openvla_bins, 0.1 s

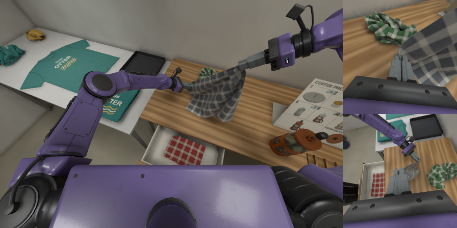R 255 -175 407, -70 9 71, 34 -83 44, 2. L 113 -186 759, 81 -3 58, 35 83 -44, 6. Base. Head 0 62. Camera 1522, 0 -47 -88

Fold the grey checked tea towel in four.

129 129 130 126 130 129 7 128 128 128 128 128 128 0 128 128 128 128 128
